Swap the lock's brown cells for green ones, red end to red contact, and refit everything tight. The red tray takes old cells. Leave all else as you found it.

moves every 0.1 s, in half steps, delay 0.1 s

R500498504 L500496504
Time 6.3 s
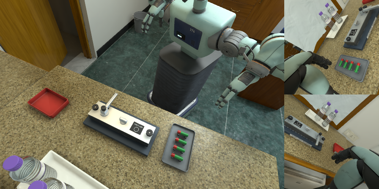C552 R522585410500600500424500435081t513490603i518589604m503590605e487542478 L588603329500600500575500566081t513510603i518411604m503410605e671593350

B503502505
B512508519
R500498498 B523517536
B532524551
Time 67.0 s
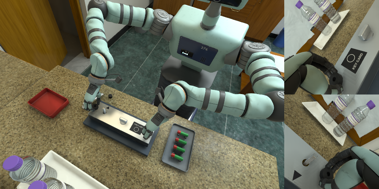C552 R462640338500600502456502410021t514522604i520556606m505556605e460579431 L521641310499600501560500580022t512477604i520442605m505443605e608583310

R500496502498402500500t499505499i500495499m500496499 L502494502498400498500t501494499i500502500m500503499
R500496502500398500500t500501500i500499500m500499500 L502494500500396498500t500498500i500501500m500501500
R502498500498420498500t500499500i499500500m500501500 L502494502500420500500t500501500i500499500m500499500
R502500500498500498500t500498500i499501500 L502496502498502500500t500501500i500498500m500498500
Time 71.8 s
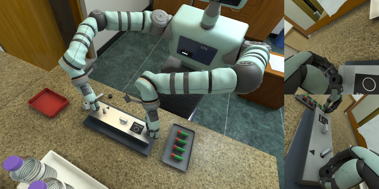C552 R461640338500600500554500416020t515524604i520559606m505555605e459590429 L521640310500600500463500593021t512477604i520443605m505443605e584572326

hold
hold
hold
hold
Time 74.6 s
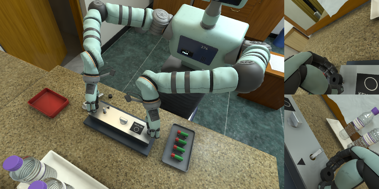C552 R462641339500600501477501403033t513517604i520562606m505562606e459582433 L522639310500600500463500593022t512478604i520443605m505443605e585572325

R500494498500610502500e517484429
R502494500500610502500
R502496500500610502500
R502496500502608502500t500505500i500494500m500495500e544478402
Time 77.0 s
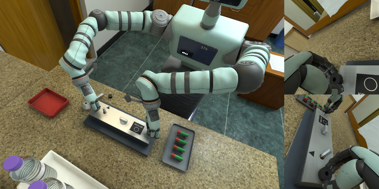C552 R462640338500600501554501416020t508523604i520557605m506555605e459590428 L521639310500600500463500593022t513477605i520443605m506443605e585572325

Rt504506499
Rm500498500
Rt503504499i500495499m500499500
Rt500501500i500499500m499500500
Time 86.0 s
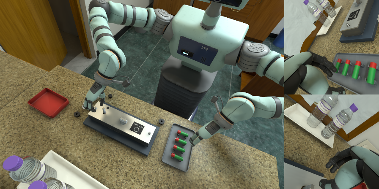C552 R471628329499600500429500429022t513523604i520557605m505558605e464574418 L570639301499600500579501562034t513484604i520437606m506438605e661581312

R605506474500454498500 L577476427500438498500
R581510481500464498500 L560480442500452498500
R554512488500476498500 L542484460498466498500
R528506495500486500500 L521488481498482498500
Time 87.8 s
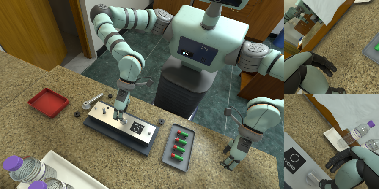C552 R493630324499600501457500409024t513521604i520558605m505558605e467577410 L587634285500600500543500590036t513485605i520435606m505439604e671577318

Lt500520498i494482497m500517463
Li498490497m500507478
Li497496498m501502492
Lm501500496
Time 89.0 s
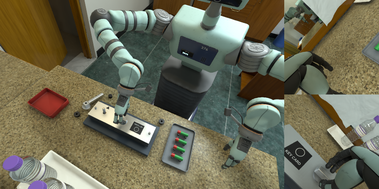C552 R493639324500600500457500410024t513521604i520558605m505558605e466581410 L587634285500600500543500590036t513494605i513428606m505463562e671577318

R500506502 Lt500491500i500511500
Rt500504500i500495500m500495500 Lt500491500i500506500
Rt500504500i500495500m500495500 Lt500492500i500506500
Ri500495500m500495500 Lt500498499i500506499
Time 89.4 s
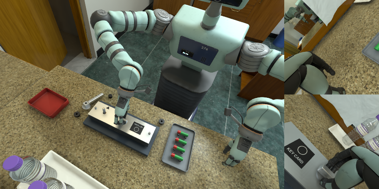C552 R493641324500600500457500409016t513525604i520553605m505553605e466582409 L587634285500600500543500590018t513482605i513441606m505463562e671577318

Rt500504500i500495500m500495500 Lt501490497i502514496m500500498
Rt500504500i500501500m500501500 Lt500499499i500503499m499500500
Rt499500500i500499499m500499499 Lt501491498i501507498m500500499
Rt500508497i499494498m500495497 Lt501485496i501512496m500500497
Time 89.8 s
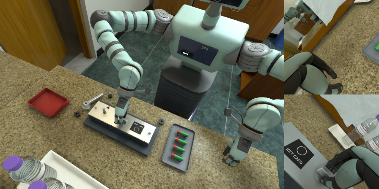C552 R493641324500600500457500410010t513528605i520550606m505550606e466582409 L587634285500600500543500590005t513474603i514451603m505463561e671577318

Rt501516493i498489496m500489495 Lt499503501i499496501m500500501
Rt503522490i497486495m499487494 Lt499507503i499490503
Lt499509503m500500502
Rm499489495 Li499495501m500500501
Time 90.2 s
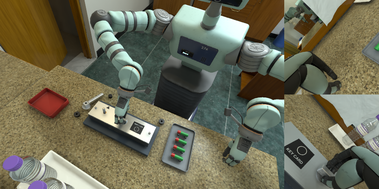C552 R493641324500600500457500409007t513529604i520549605m505549605e466582409 L587634285500600500543500590003t513472604i513450604m505463562e671577318

Lt500501500
Rt503521491i498488495
R500490504
R500476504
R502462504
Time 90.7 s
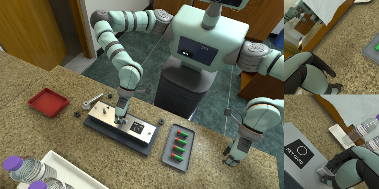C552 R493641324500600500458500409007t513530604i520549605m504549605e466581409 L587634285500600500543500590009t513476605i513445605m505463563e671577318

R502454504
R500452504
R500456502
R500470500
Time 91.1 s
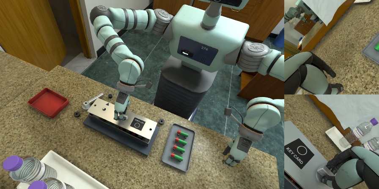C552 R493633324500600500458500409007t513530604i520549605m504549605e466577411 L587634285500600500543500590009t513476605i513445605m505463563e671577318

R500484500
hold
hold
R497484484
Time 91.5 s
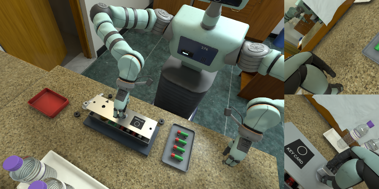C552 R493630324501600500457500409006t513530604i520549605m504548605e467576411 L587634285500600500543500590009t513476605i513445605m505463563e671577318

R494474458
R495488426498500502500
R500508400
R510526392
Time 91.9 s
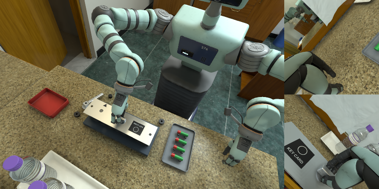C552 R492627314500600500458500409006t513530604i520549605m504548605e470577403 L587634285500600499543500590009t513476605i513445605m505463563e671577318

R524542399496498502500
R535558413
R539572429
R530578455e558554452
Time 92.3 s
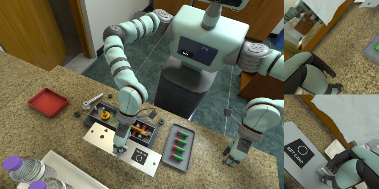C552 R496637291500600500458500409006t513530604i520549605m504548605e484586385 L587634284500600500543500590009t513476605i513445605m505463563e671577318

R519576477496500500500e539548471
R508556492
R502536502t501516494i498491497m500492496
R500516504t500506498i499497499m500497499
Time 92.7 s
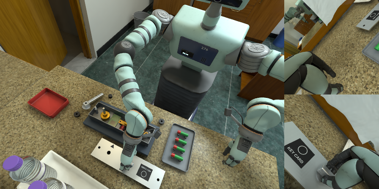C552 R501654284500600498458499409006t513530604i520549605m504548605e493596378 L587634285500600500543500590009t513476605i513445605m505463563e671577318

R502504504t500499500i500501500m500501500
Rt500499500
Rt500499500i500502500m500502500
Rt500498500i500502500m500502500
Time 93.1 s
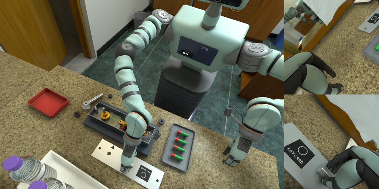C552 R501656284500600498458498409010t513528604i520550605m504550605e493598378 L587634285500600500543500590009t513476605i513445605m505463563e671577318

Rt500494500i500506500m500506500
Rt500492501i500508500m501507500
Ri500508500
Rt500498500i500504500
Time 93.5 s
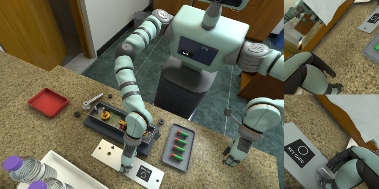C552 R501657284500600498458498409022t512522604i520557605m504556605e493598378 L587634285500600500543500590009t513476605i513445605m505463563e671577318

R500480504i501500500
R500458506t500503500i500499500m501499500
R501440524
R504432550t501509498i499497499m500496498
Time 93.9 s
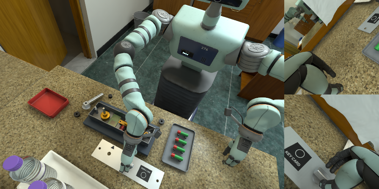C552 R501651284500600498458498409023t513522604i520558605m505557605e492596378 L587634285500600500543500590009t513476605i513445605m505463563e671577318

R507436574502500500500t500501500i500497500m500498500
R509450594t501506498i500496499m500497499e446450554
R508460602504502498500t500497501i500501500m500501501
R510468602i500500501
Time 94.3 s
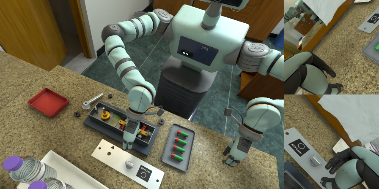C552 R503639301499600498458498409015t513527603i520555605m506554604e481585388 L587634285500600500543500590009t513476605i513445605m505463563e671577318

R509478586i500500501m500501501
R506482564504502500500
R503488538
L500496502
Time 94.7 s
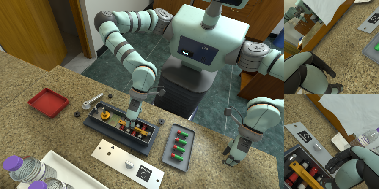C552 R504635318500600499457499410019t513524604i520555606m506555605e472578400 L587634285500600500543500590009t513476605i513445605m505463563e671577318

hold
hold
R502516502
R502534504
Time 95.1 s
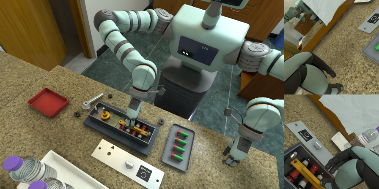C552 R504635318500600500457500410019t513524604i520555606m506555605e472577401 L587634285500600500543500590009t513476605i513445605m505463563e671577318

R500536504
R498530502
R500524502
R502518502t500503500i500496500m500497500
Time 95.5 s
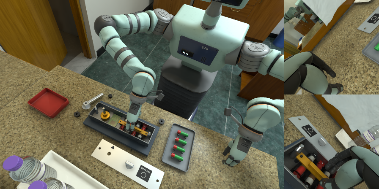C552 R504643318500600500457500410019t513524604i520555606m506555605e472582399 L587634285500600500543500590009t513476605i513445605m505463563e671577318

R500510502t500505500i500494500m500494500
R500504502i500494500
Rt500505500i500494500m500494500
Rt500504500i500494500m500494500
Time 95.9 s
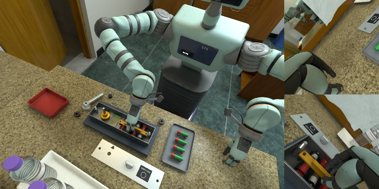C552 R505646318500600500457500410009t513528605i520550606m506550606e472584399 L587634285500600500543500590009t513476605i513445605m505463563e671577318

R500496504t500504500i500494500m500496500
Rt500501500i500497499m500497499
R500496504t500506498i499495498m499495497
R502484504t501511496i498493496m499493496
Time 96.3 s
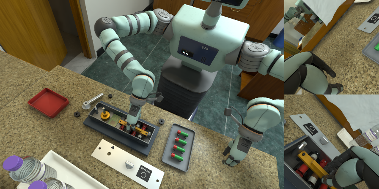C552 R504645318500600500457500410006t513530605i520547607m506549607e472584399 L587634285500600500543500590009t513476605i513445605m505463563e671577318

R502470504t501514494i498492496m499492495
R500462506m500494497
R500464504t501515495i498491497m500493498
R500476502
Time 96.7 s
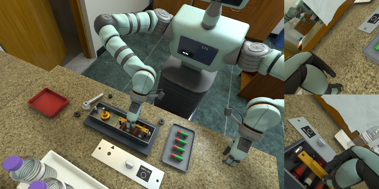C552 R505640319500600500457500410003t513531604i520546606m506546605e472581400 L587634285500600500543500590009t513476605i513445605m505463563e671577318

hold
hold
R500496502
R502494506
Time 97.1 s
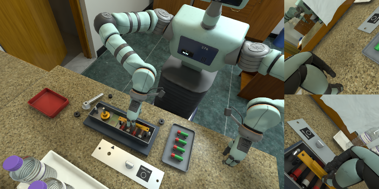C552 R504638318500600500457500410003t513531605i520546606m506546606e472580400 L587634285500600500543500590009t513476605i513445605m505463563e671577318

R503484522498504500500
R508478544498510502500e495476516
R515492575498516504500e491470526
R520516599498520504500
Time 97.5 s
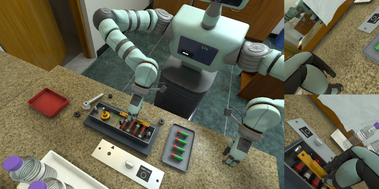C552 R506636325499600499452498412003t513531605i520546606m506546606e471577402 L587634285500600500543500590009t513476605i513445605m505463563e671577318

R520540603500524504500
R517558593500524504500
R514568567500520504500
R509568540500516504500
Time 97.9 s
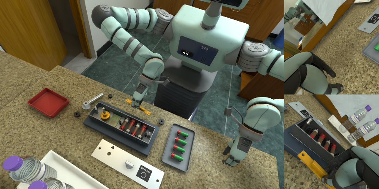C552 R509646345495600497438495422003t513531605i520546606m506546606e469575406 L587634285500600500543500590009t513476605i513445605m505463563e671577318

R505554520500510502500
R502536510t502511496i499493497m499495497
R500518504t500504499i500498499m500498499
R500504502t500499500i500501500m500501500
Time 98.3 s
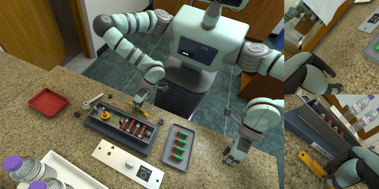C552 R510657349494600498434494425003t513530605i520546606m506546606e470582402 L587634285500600500543500590009t513476605i513445605m505463563e671577318

Rt500499500i499502500m500501500
Rt500498500i499502500m500502500
Rt500498500i499502500m500503500
Rt500495500i500506500m500506500
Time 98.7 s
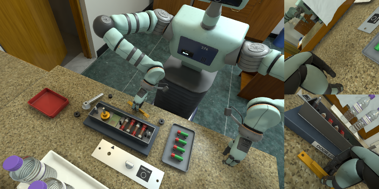C552 R510657349494600498434494425008t513528605i520548606m506549606e470583402 L587634285500600500543500590009t513476605i513445605m505463563e671577318

Rt500495499i500508499m500507499
Ri500506499m499505499
Rt500499500
hold
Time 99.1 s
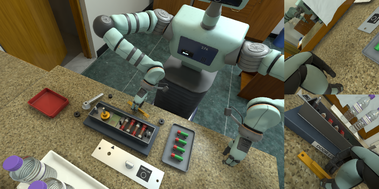C552 R510657349494600498434494425019t513523604i520555605m506555605e470583402 L587634285500600500543500590009t513476605i513445605m505463563e671577318

R500476502
R500446502
R502416502
R502392502
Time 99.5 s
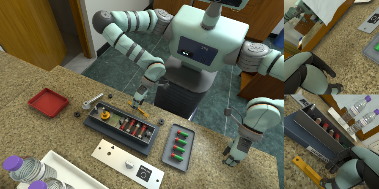C552 R510649349494600498434494425020t513524605i520556605m505556605e470579403 L587634285500600500543500590009t513476605i513445605m505463563e671577318

R500398504
R500422504
R500454502
R500482500
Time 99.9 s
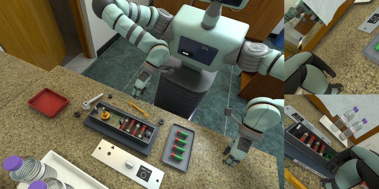C552 R510630349494600497434494425020t513524605i520556605m505556605e470566410 L587634285500600500543500590009t513476605i513445605m505463563e671577318

hold
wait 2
Rt500498500i500502501m500498499
Rt499490501i499512502m499490493
Rt500478501i497524501m499484479
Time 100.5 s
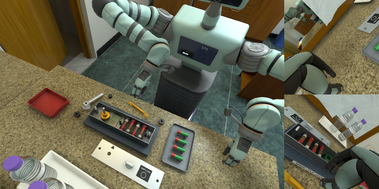C552 R510629349494600498434494425020t513523605i520556605m505555605e471565410 L587634285500600500543500590009t513476605i513445605m505463563e671577318

Rt500471499i496528498m500485467
Rt501475497i495521496m501492468
Ri496511497m501499481
Rm500499491
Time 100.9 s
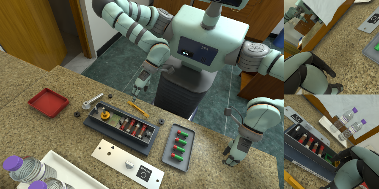C552 R510629349494600498434494425052t512496605i516585605m505537572e471565410 L587634285500600500543500590009t513476605i513445605m505463563e671577318

Rm500499496
Rt500499500
hold
hold
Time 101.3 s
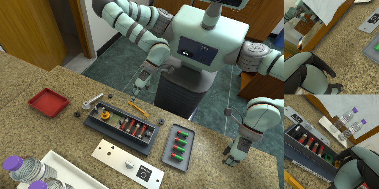C552 R510629349494600498434494425061t513489603i513589604m505537563e471565410 L587634285500600500543500590009t513476605i513445605m505463563e671577318

R500480488500478498500t500509502i500492502
R501464474498454494500t500514501i500486501
R499460464496442492500t500516501i500485501
R500462458496438492500t500512500i500488500
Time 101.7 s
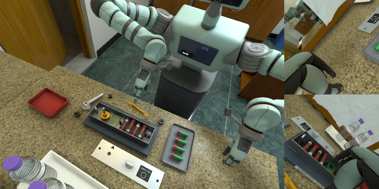C552 R511625345497600497452496412045t513499605i513578605m505537563e468567414 L587634285500600500543500590009t513476605i513445605m505463563e671577318

R500470450498438492500t500511500i500488500
R502480446498436490500t500513500i500488500
R504494444498436490500t500512500i500488500
R502508444500436492500t500509500i500488500
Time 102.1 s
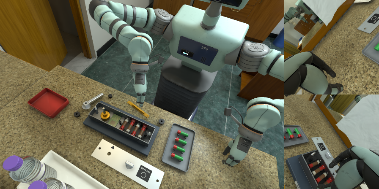C552 R511620333506600497498497400023t513514605i513563605m505537563e464574418 L587634285500600500543500590009t513476605i513445605m505463563e671577318

R502522446502436492500t500509500i500495500
R504532452502438490500t500503500i500495500
R504538458502438492500t500504500
R501542462504436494500t500502499i500497499
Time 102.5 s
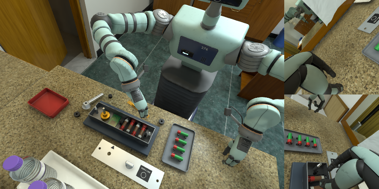C552 R512626322512599505545499411011t513522605i513555606m505537563e466585409 L587634285500600500543500590009t513476605i513445605m505463563e671577318

R501544464504436496500t500507498i500492498m500500498
R503546466504438496500t500501500i500499500m500500499
R505542472506444498500t500504499i500496499
R503536480504452498500t500508498i501493498m500500498
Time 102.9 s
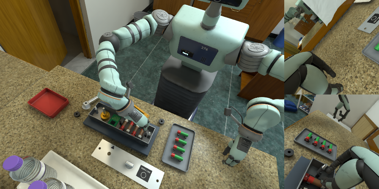C552 R513636314512598515581499442005t513526604i513550605m505537561e476597393 L587634285500600500543500590009t513476605i513445605m505463563e671577318

R502520490502472500500t499499501i499503501m500500501
hold
hold
Rt500498500
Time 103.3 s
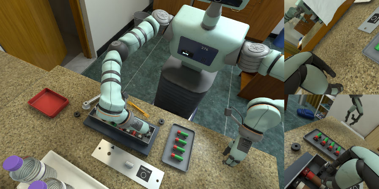C552 R513641311509598519590500457005t512527604i513552605m505537562e485600384 L587634285500600500543500590009t513476605i513445605m505463563e671577318

Ri500501500
hold
R498506504
R498524504e512528494
R498532504e514534493
